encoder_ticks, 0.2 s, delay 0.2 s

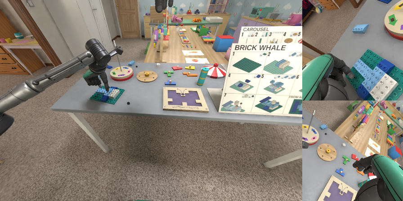R joints 138 15 -74 77 -99 102 -119, 544 15 394, 0 0 -100, 100 0 0, 96, tips 15 -12 123, 21 106 124, 4 106 125, -13 107 122, -28 104 102. L joints 90 47 -67 95 42 -108 95, 618 295 86, 0 0 -100, -49 -87 0, 28, tips 14 -17 124, 15 -76 125, 6 -43 74, -10 -41 65, -22 -39 58. Torso joints 128. Base. Head 5 28. Camera 215 8 403, 71 8 -70, 8 -100 -2
3616,2214,1202,2927,925,3214,694,96,15,-12,123,21,106,124,4,106,125,-13,107,122,-28,104,102,3071,2587,1291,3133,2526,815,3129,28,14,-17,124,15,-76,125,6,-43,74,-10,-41,65,-22,-39,58,128,0,0,2048,2104,2367

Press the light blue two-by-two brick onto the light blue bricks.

3615,2214,1202,2927,924,3214,694,96,15,-12,123,21,106,124,4,106,125,-13,107,122,-28,104,102,3075,2585,1290,3130,2525,818,3117,28,14,-16,124,15,-76,125,6,-43,74,-10,-41,66,-21,-39,59,128,0,0,2048,2104,2367
